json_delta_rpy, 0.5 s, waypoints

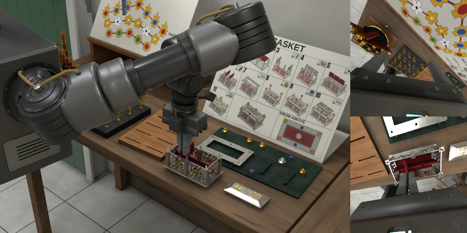R 424 -217 74, 0 0 -100, 23 -97 0, 4. L 535 318 287, 0 0 -100, 64 -77 0, 110. Base. Camera -223 -975 788, 54 66 -52, 78 -63 1

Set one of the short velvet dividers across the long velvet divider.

{"right": {"position": {"x": -0.5, "y": 0.6, "z": -12.8}, "rotation": {"roll": 0.0, "pitch": -0.1, "yaw": 0.0}, "grip": 0.00}, "left": {"position": {"x": 0.0, "y": 0.2, "z": 0.1}}}
